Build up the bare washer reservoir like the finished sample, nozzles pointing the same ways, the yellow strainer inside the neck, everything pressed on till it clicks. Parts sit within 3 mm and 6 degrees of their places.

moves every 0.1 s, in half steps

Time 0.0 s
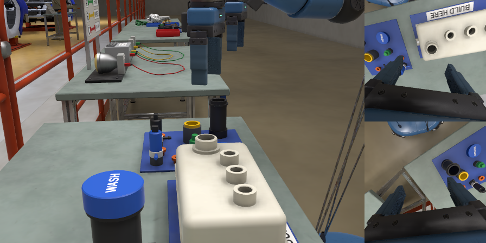C518 R540539546500600500468500405094e615502567 L513539438500600500468500405094e585504463

hold
B502499501
B507497503
B514493506
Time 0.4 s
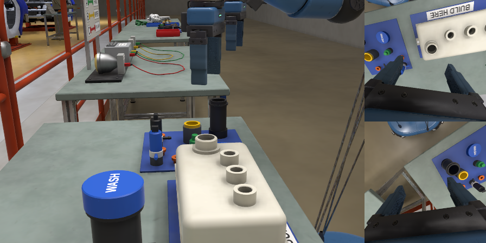C518 R539539547500600500469500405094e613502567 L512539438500600500468500405094e584504464

B520490509
B525488511
B529486512
B531484513
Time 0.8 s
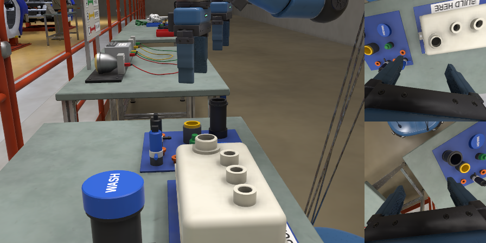C518 R528539552500600500472500404094e604502574 L505539443500600500472500404094e577504470

B532485514
B531486514
B528487512
B523488510
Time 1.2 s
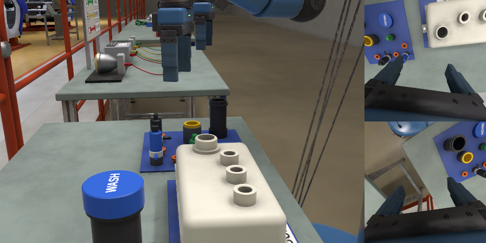C518 R516539558500600500476500403094e590502583 L497539447500600500476500403094e568504477

B518491508
B512494506
B506497503
hold
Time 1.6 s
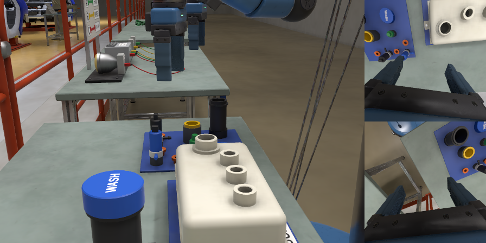C518 R512539559500600500477500403094e585502586 L495539449500600500477500403094e565504481

hold
hold
hold
hold
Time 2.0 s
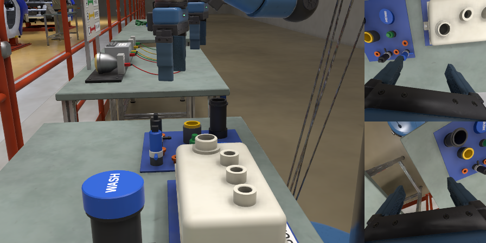C518 R513539559500600500477500403094e585502586 L496539448500600500477500403094e565504480

L495494518500502500460
L494492535500506500460
L492506562500512500460
L487526587500518500500
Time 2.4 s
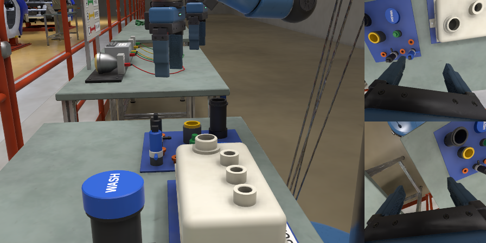C518 R513539559500600500477500403094e585502586 L493540459500600500470500404077e565504483

L484538598500522500460
L482544599500524500472
L482546599500526500500
L481546597501526502500
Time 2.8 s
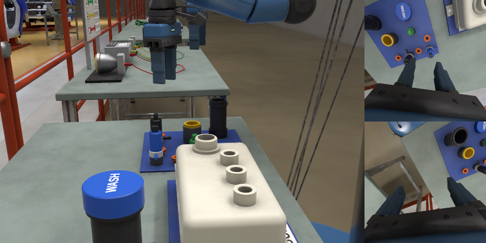C518 R513539559500600500477500403094e585502586 L489550481500600499453499412042e567506490

L481546597501526502500
L483546596503526501500
L482550595503526501500
L483558589500526500500
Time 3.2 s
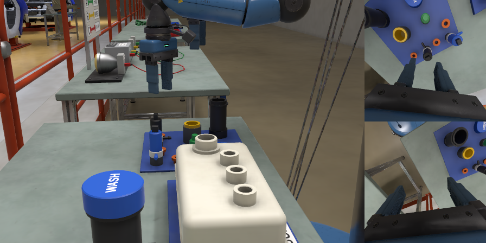C518 R513539559500600500477500403094e585502586 L486561502500600500436500423042e565505496

L486572575500526500500
L488586560501526502500
L493594540501524502500
L495592522501520502500
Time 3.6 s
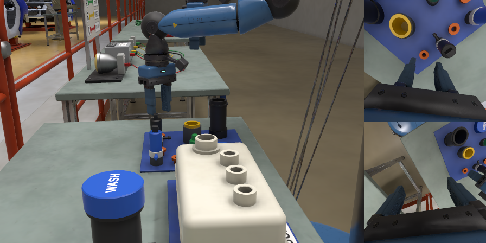C518 R513539559500600500477500403094e585502586 L483581514501600499423500436042e560503500

L498572511501514502500
L499546503501508502500
L499522498
hold
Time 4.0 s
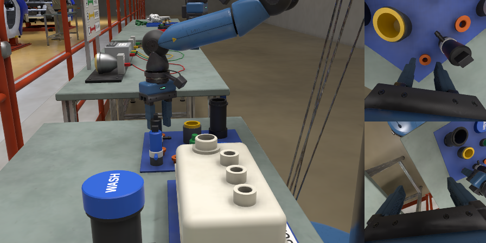C518 R513539559500600500477500403094e585502586 L483590515500600500420500440042e556501502

hold
hold
hold
hold
L502510499
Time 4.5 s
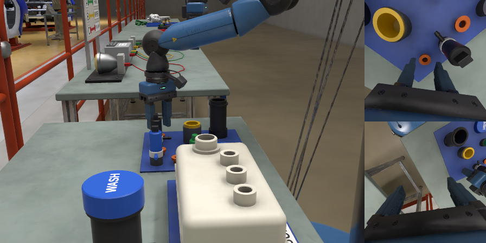C518 R513539559500600500477500403094e585502586 L483590515500600500420500440042e556501502

L503520498
L502522499
L502520499502500499460
L500516500502500499460
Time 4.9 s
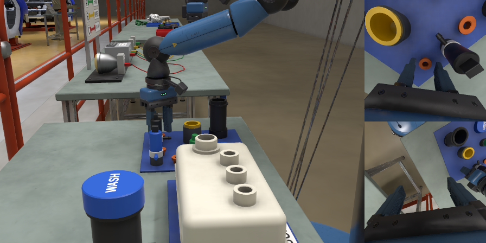C518 R513539559500600500477500403094e585502586 L484595514500600500420500440042e554500502

L500512500500500500460
hold
L500500500500500500471
L500500500
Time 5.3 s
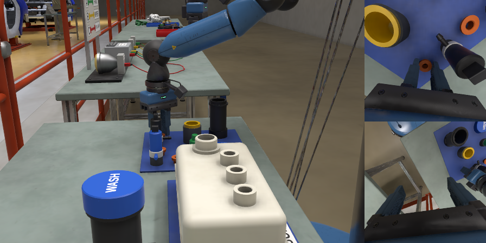C518 R513539559500600500477500403094e585502586 L484596514501600500420501440028e553499502

hold
hold
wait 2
L500480500
L502456499
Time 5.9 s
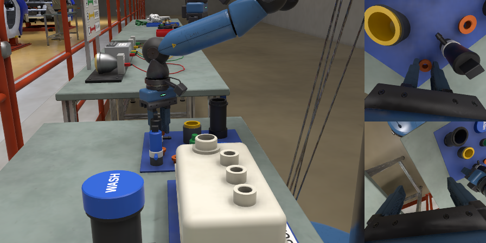C518 R512539559500600500477500403094e585502586 L483593514500600500420500440028e554500502

L505430492
L506408487
L508400476500500500500
L512404464
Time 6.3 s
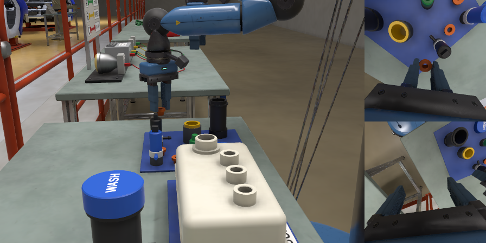C518 R513539559500600500477500403094e585502586 L485573510499600500420500440028e563504499

L516416447
L519428433
L524442418
L527458409
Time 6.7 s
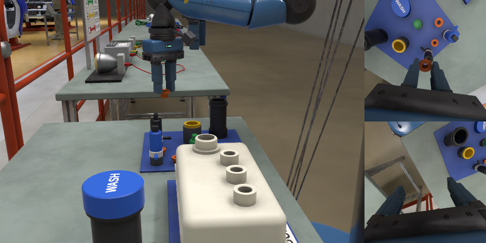C518 R513539559500600500477500403094e585502586 L489558495500600501420500440028e569506495

L529476403
L530490398
L530498398
L531502400
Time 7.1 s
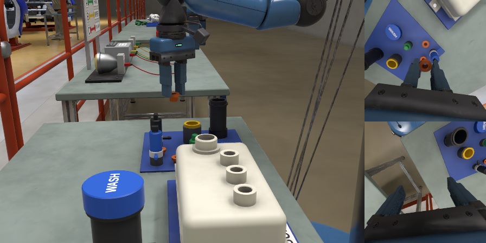C518 R513539559500600500477500403094e585502586 L496556473500600501420500440028e573507490

L530502398
L530502398
L530502398
L529502401
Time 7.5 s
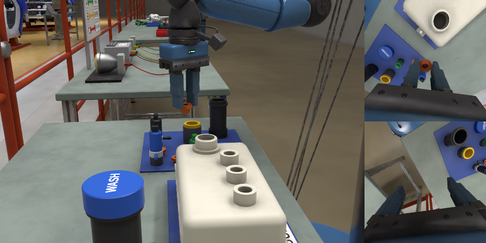C518 R513539559500600500477500403094e585502586 L503557450500600501420501440028e574507485

L529502401
L530502398
L530500398
L529500401
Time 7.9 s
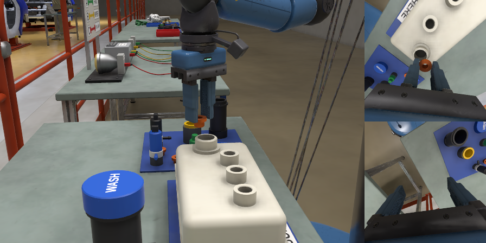C518 R513539559500600500477500403094e585502586 L509557428500600501420500440028e572506478

L529502401
L528502399
L528502399
L529502401
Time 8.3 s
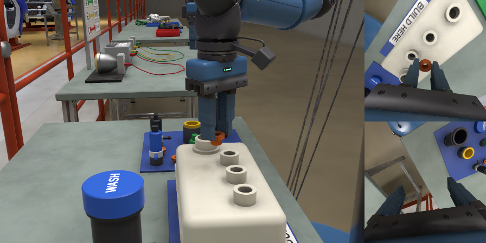C518 R513539559500600500477500403094e585502586 L516558406500600501420501441028e569502466

L529504401
L529506401
L527508409
L523512424
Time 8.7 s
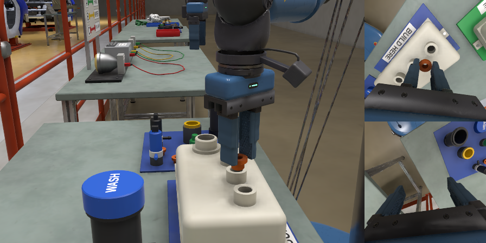C518 R513539559500600500477500403094e585502586 L522560385500600501420501440028e566494452

L515520453
L506522480
L501514494
hold
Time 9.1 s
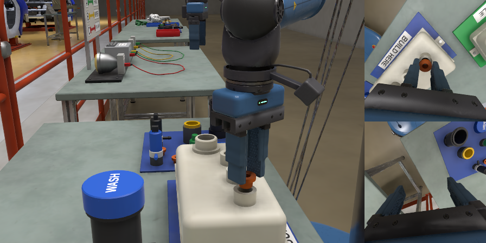C518 R513539559500600500477500403094e585502586 L523564380500600500420500441028e565490446

hold
hold
L500500500
L500502500
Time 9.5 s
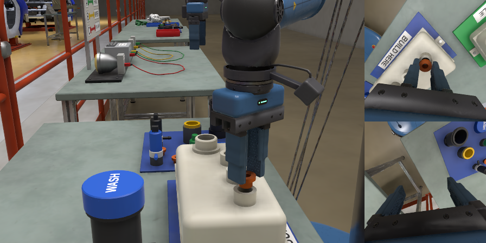C518 R513539559500600500477500403094e585502586 L523564380500600500420500440028e565490446

L500504500
L498506501
L500506500
L500508500
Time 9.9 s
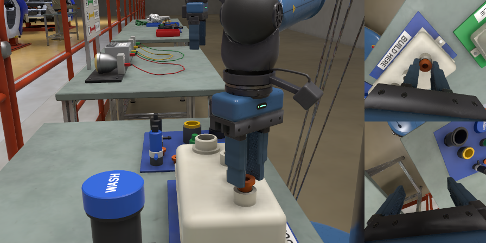C518 R513539559500600500477500403094e585502586 L523566380500600500420500440028e565490446

L500508500
L500508500
L500508500
L500510500
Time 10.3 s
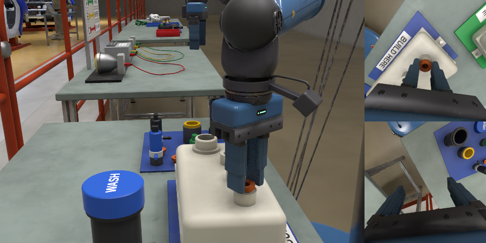C518 R513539559500600500477500403094e585502586 L523568380500600500420500440028e564490446

L500508500
L500508500
L500512500
hold
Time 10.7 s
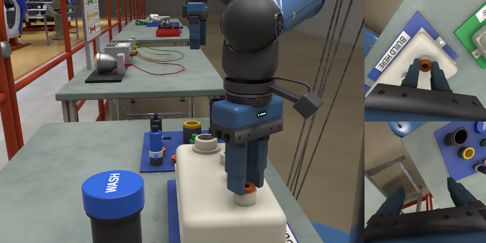C518 R513539559500600500477500403094e585502586 L523568380500600500420500440028e564489445

hold
hold
L501508502502500499514
L501502502
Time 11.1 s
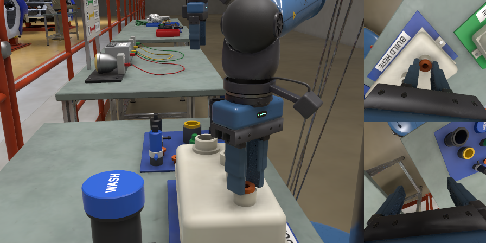C518 R513539559500600500477500403094e585502586 L523568380500600500420500440028e564489445

hold
hold
hold
hold
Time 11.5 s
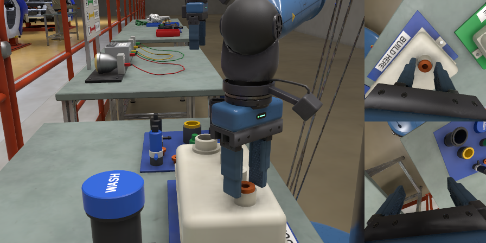C518 R512539559500600500477500403094e585502586 L523569380500600500420500440042e564489445

hold
hold
hold
L497484507500498500500
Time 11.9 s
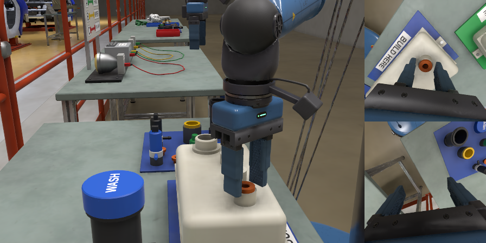C518 R513539559500600500477500403094e585502586 L523568380500600501420500440042e564489445

L493468519498494501504
L484466546498488501500
L475470576500482500500
L469480593502478499500
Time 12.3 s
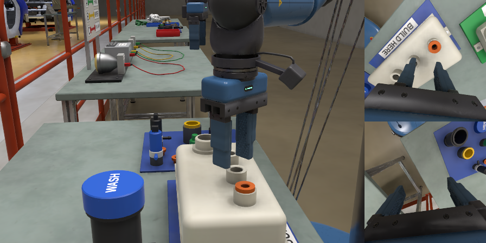C518 R513539559500600500477500403094e585502586 L519561392500600500427499432046e566496455

L468492599502474499500
L468500599500474500500
L467502597500474500500
L467504597502474499500
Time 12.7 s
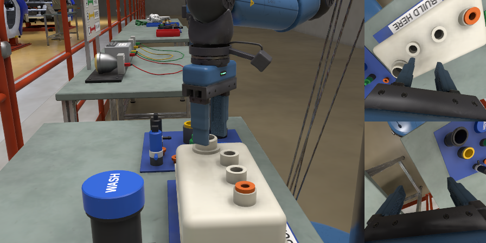C518 R513539559500600500477500403094e585502586 L511561414500600499442499419046e569502468

L467506597503474501500
L467506597501474502500
L468504599500474500500
L468504599502474499500
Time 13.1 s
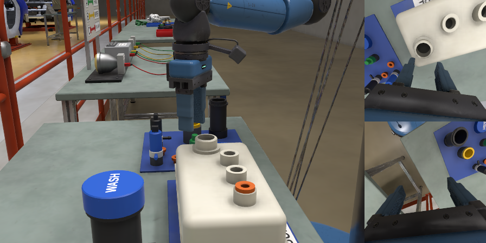C518 R513539559500600500477500403094e585502586 L504562436500600499459499409046e571505478

L467504597503474501500
L466504595501474502500
L468504594500474500500
L469506596502474499500
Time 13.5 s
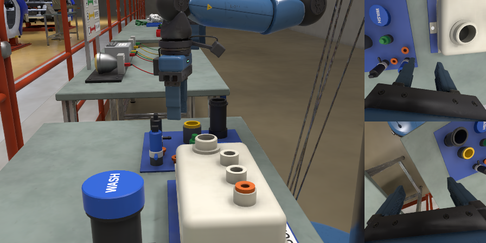C518 R513539559500600500477500403094e585502586 L497563457501600499479499402046e571507485

L467506597501474502500
L467504597501474502500
L469506596502474499500
L467508597502474499500
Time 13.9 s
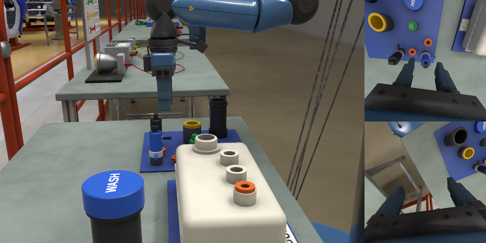C518 R513539559500600500477500403094e585502586 L489564479501600499499499400046e569506490

L466512595501474502500
L469518589501476502500
L474526578501480502500
L481528552501486502500
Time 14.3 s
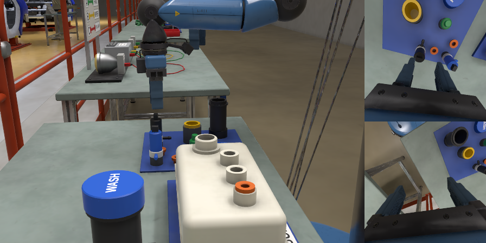C518 R513539559500600500477500403094e585502586 L483569497500600499515499401046e563504495

L491524527502492499500
L496514509502496499500
hold
L502500499501500502500
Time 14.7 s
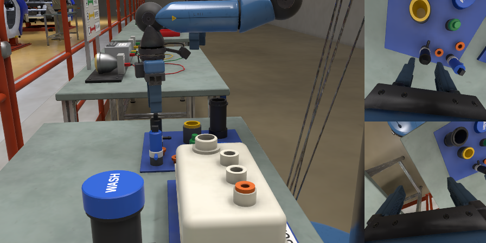C518 R513539559500600500477500403094e585502586 L482572499501600500518500402046e561504496

hold
L500504500
L500520500
L502542499
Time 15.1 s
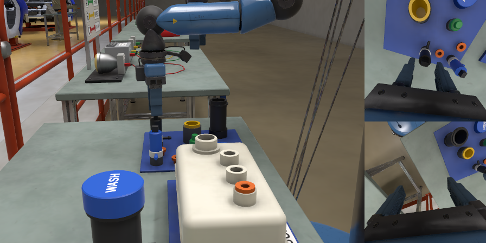C518 R513539559500600500477500403094e585502586 L482575499500600500518500402046e561504496

L502560499
L500568500501500502460
L500554500501500502460
L500534500499500503460
